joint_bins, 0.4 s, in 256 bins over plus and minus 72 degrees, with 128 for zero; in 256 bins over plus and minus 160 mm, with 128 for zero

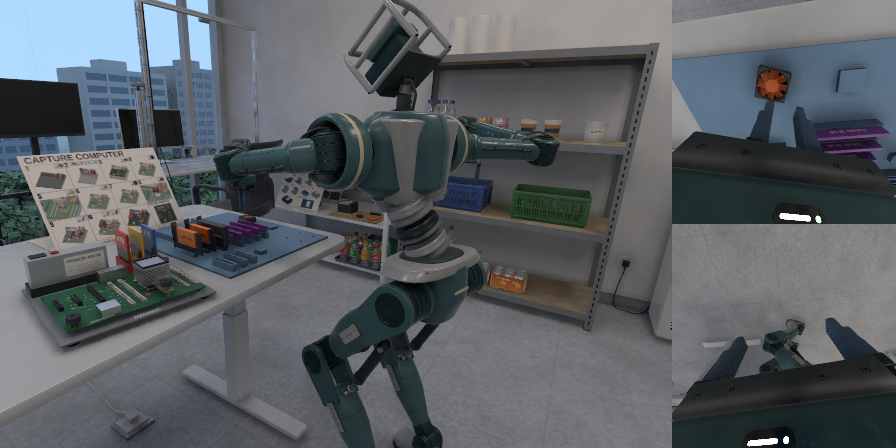R joints 93 135 -78 131 -82 101 -118, 140 -498 167, 1 1 -100, -91 -42 -1, 110. L joints 78 24 -75 62 77 -94 -57, 587 170 73, -1 -1 -100, -100 7 1, 28. Torso joints 293. Base. Camera -645 826 413, 72 -64 -28, -66 -75 3

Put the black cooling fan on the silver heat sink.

128 128 128 128 128 128 128 255 129 117 127 111 126 131 122 66 128 128 128 128
